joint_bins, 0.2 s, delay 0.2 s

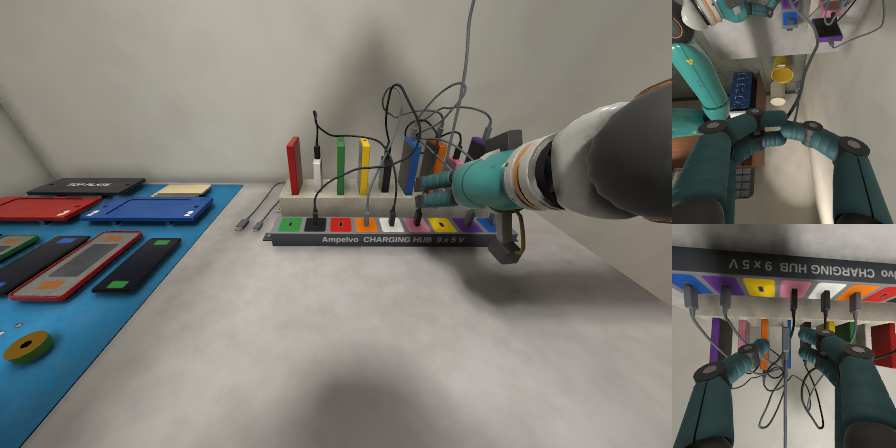R joints 65 60 -81 126 2 -73 3, 515 -163 111, 86 7 -50, -11 99 -5, 32, tips 0 -25 145, 12 24 146, -12 24 147. L joints 111 16 -45 48 102 -83 -127, 511 -187 432, 0 -65 -76, 99 -9 8, 0, tips 0 6 129, 12 -5 130, -12 -4 130. Torso joints 483. Base. Head 0 33. Camera 197 0 258, 84 0 -54, 0 -100 0

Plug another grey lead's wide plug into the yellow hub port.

129 126 128 126 129 128 128 41 128 129 128 128 128 128 128 128 128 128 128 128 128 128 128 128 0 128 128 128 128 128 128 128 128 128 128 128 128 128 128 128
